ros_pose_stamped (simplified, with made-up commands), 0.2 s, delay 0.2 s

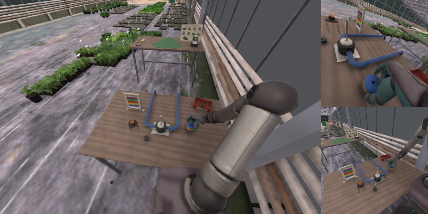R 476 -38 71, -16 22 -96, 82 58 0, 40, tips 15 9 125, 15 85 126, 7 43 74, -10 41 66, -21 39 59. Base. Camera 20 159 778, 66 5 -75, 8 -100 0
pose: {position: {x: 0.4757, y: -0.0379, z: 0.0715}, orientation: {x: -0.456, y: -0.879, z: -0.064, w: 0.122}}
gripper: {position: 0.0404}
thumb: {thumb_x: 0.0152, thumb_y: 0.0086, thumb_z: 0.1247}
index: {index_x: 0.0152, index_y: 0.0849, index_z: 0.1257}
middle: {middle_x: 0.0066, middle_y: 0.0432, middle_z: 0.0736}
ring: {ring_x: -0.0102, ring_y: 0.0407, ring_z: 0.0656}
little: {little_x: -0.0215, little_y: 0.0391, little_z: 0.0592}
base: {forward: 0.0000, left: 0.0000, turn_left: 0.000}

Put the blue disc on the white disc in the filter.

pose: {position: {x: 0.4758, y: -0.0379, z: 0.0714}, orientation: {x: -0.456, y: -0.879, z: -0.063, w: 0.122}}
gripper: {position: 0.0167}
thumb: {thumb_x: 0.0151, thumb_y: 0.0151, thumb_z: 0.1238}
index: {index_x: 0.0152, index_y: 0.0747, index_z: 0.1256}
middle: {middle_x: 0.0066, middle_y: 0.0436, middle_z: 0.0728}
ring: {ring_x: -0.0103, ring_y: 0.0407, ring_z: 0.0657}
little: {little_x: -0.0211, little_y: 0.0392, little_z: 0.0593}
base: {forward: -0.0001, left: 0.0001, turn_left: 0.000}
